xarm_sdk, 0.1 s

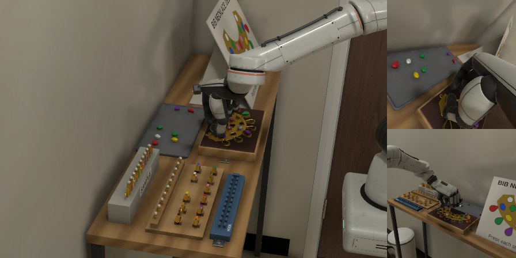R 559 48 889, 6 -11 -99, 43 -89 12, 4, tips 24 50 151, 25 87 157, 9 62 105, -14 57 94, -30 55 85. Base. Camera 339 1572 1685, 16 -87 -46, -98 -19 4
arm.set_servo_cartesian([559.1, 48.0, 888.5, 173.0, -0.3, 25.9])
arm.set_gripper_position(23)
arm.move_thumb(23.5, 49.5, 151.1)
arm.move_index(25.3, 87.1, 156.7)
arm.move_middle(9.3, 62.0, 105.4)
arm.move_ring(-14.0, 57.0, 93.6)
arm.move_little(-30.1, 55.4, 84.7)
base.move(0.0, 0.0, 0.0)

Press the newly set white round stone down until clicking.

arm.set_servo_cartesian([558.0, 45.6, 877.7, 172.6, 0.3, 25.7])
arm.set_gripper_position(57)
arm.move_thumb(25.6, 43.6, 158.3)
arm.move_index(24.9, 87.3, 157.1)
arm.move_middle(9.2, 62.1, 105.7)
arm.move_ring(-14.1, 56.9, 93.7)
arm.move_little(-30.1, 55.5, 84.4)
base.move(0.0, -0.1, 0.0)
